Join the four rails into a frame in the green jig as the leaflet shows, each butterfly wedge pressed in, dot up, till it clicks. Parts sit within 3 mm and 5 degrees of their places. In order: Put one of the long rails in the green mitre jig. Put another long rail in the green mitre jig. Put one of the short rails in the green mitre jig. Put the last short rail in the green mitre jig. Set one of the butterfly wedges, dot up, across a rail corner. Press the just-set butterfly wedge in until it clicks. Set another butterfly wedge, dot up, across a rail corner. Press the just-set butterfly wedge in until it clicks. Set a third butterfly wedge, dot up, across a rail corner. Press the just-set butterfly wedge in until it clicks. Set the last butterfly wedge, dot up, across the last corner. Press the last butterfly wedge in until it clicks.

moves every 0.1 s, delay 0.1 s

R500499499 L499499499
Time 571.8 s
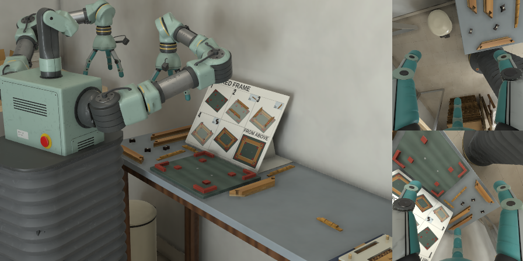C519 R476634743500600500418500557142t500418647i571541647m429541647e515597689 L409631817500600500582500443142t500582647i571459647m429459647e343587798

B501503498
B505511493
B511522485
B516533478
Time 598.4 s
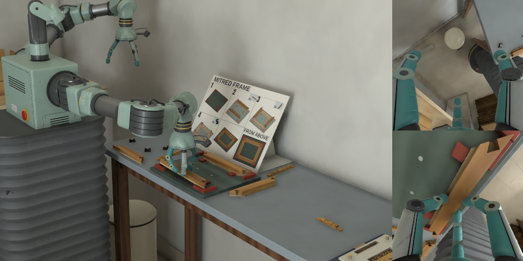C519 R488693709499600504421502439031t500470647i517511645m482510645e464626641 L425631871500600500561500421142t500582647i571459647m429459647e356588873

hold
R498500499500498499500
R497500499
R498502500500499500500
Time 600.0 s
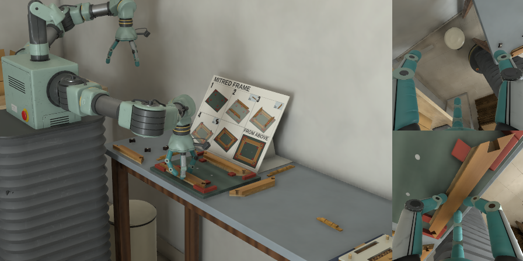C519 R488696709500600502422502438035t500467647i518512646m481511645e465626642 L425631871500600500561500421142t500582647i571459647m429459647e356588873

R489475527t500494500i511506501m490505501
R480480549499500500500t500498500i511505501m491505501e534489540 Le502502500
R469488569e547487561
R462494578t500502500
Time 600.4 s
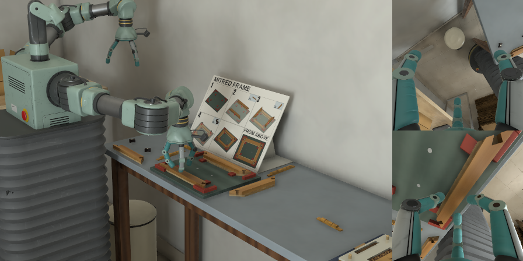C519 R485690716501600502422502438050t500463647i526516646m473515646e469625646 L425631871500600500561500421142t500582647i571459647m429459647e356588873

R454497579499500501500
R447498576499500501500
R438498570i501500500
R432498564e524503601
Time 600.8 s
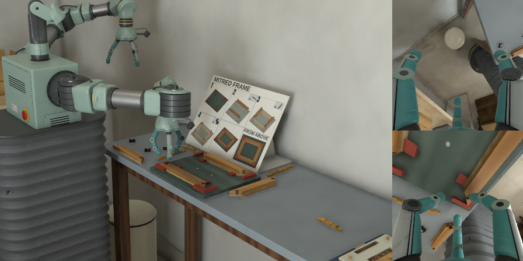C519 R470688744500600500422500438054t500464647i530518647m470517646e487622680 L425632871500600500561500421142t500582647i571459647m429459647e356588873

R426500557
R424501550
R429506541
R441511532501501500500
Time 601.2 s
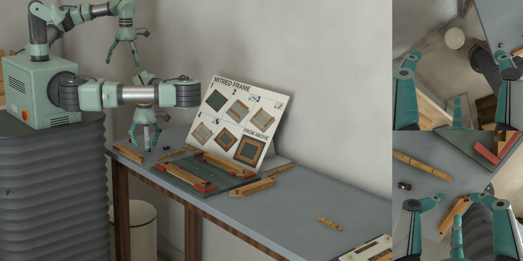C519 R447689763500600500422500438054t500464647i531517647m470517646e491624714 L425631871500600500561500421142t500582647i571459647m429459647e356588873

R461516519
R479516509
R492512502
hold
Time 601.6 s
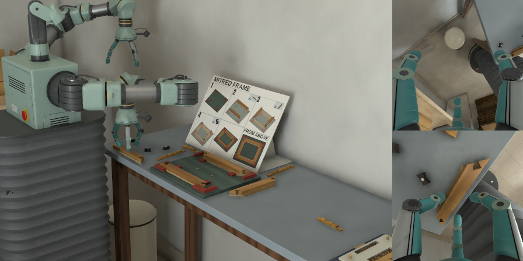C519 R434694770501600500421500438054t500464647i531517647m470517646e489630727 L424632871500600500561500421142t500582647i571459647m429459647e356588873

hold
hold
R500499499
hold
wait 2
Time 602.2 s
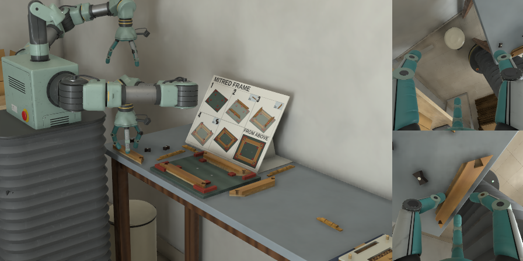C519 R434695770500600500421500438054t500464647i531517647m470517646e489631727 L425631871500600500561500421142t500582647i571459647m429459647e356588873

R500499498
hold
R500499498
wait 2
R500504499
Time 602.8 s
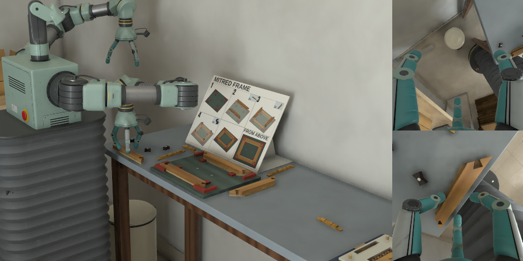C519 R434695770500600500421500438054t500464647i531517647m470517646e489631726 L425631871500600500561500421142t500582647i571459647m429459647e356588873

R500508500
R500511500
R500511500
hold
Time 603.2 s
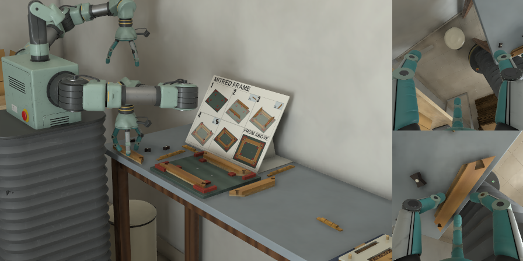C519 R435698770500600500421500438054t500464647i531517647m470517646e489632726 L425631871500600500561500421142t500582647i571459647m429459647e356588873

hold
R499500500500500500500
Rt500505500i496498500m503498501
Rt500506500
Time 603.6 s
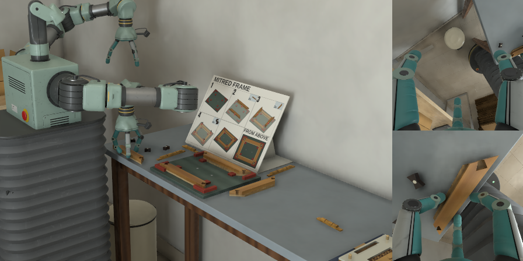C519 R435699770500600500421500438054t500465647i531517647m470517646e489633726 L425631871500600500561500421142t500582647i571459647m429459647e356588873

R500499499t500506500i495498500m504498500
Rt500506500i496498500m505497500
Rt500506500i496497500m505497500
Rt500501500i496497500m505497500
